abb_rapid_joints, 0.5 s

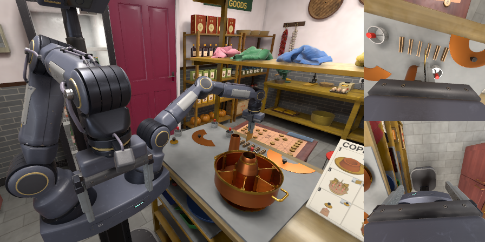R joints 91 -42 99 92 22 84 6, 375 -39 1173, 0 0 -100, 0 -100 0, 110. L joints 98 44 48 46 -41 80 32, 162 786 985, 0 1 -100, 99 10 0, 2. Torso joints 562. Base. Camera 664 -105 1458, -73 56 -40, 61 79 -1
T_ROB_R: MoveAbsJ [91.4,-41.9,99.0,92.1,21.6,84.2,6.3], vmax, fine, tool0;
T_ROB_R: g_MoveTo 110.0;
T_ROB_L: MoveAbsJ [97.6,44.4,48.3,46.4,-40.7,80.4,31.5], vmax, fine, tool0;
T_ROB_L: g_MoveTo 2.4;
Set_torso [562.3];
Set_base [0.0,0.0,0.0];

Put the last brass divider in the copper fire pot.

T_ROB_R: MoveAbsJ [91.3,-41.9,99.0,92.0,21.6,84.3,6.4], vmax, fine, tool0;
T_ROB_L: MoveAbsJ [103.0,29.3,48.9,73.1,-33.4,70.1,63.2], vmax, fine, tool0;
T_ROB_L: g_MoveTo 0.3;
